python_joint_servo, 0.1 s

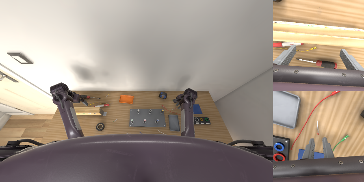R joints 3 0 18 85 17 -88 37, 438 -364 44, 0 0 -100, 95 31 0, 19. L joints 5 3 33 95 -1 -101 -33, 417 449 132, 0 0 -100, 0 100 0, 110. Torso joints 887. Base. Head 0 57. Camera 124 1 784, 54 0 -84, 0 -100 0
right.servo_j([0.051, 0.004, 0.318, 1.479, 0.294, -1.527, 0.642])
right.gripper.move(0.019)
left.servo_j([0.095, 0.057, 0.580, 1.656, -0.015, -1.766, -0.567])
left.gripper.move(0.110)
torso.move(0.887)
base.move(0.000, 0.000, 0.000)
head.move(0.001, 1.001)

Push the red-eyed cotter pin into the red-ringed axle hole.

right.servo_j([0.062, -0.006, 0.334, 1.424, 0.286, -1.477, 0.637])
